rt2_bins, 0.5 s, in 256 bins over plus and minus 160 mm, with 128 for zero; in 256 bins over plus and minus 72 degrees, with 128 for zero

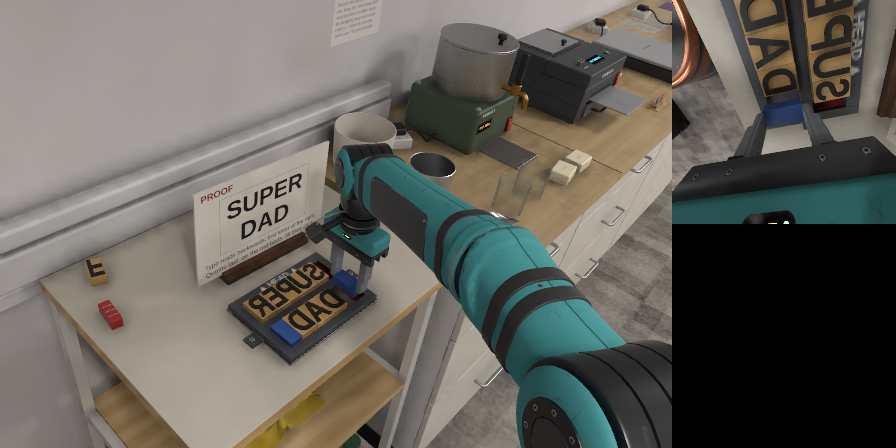R 632 -292 58, 0 0 -100, 100 8 0, 50. Camera 149 295 759, 53 -59 -61, -68 -73 11

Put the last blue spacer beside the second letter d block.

0 129 129 124 128 128 128 163
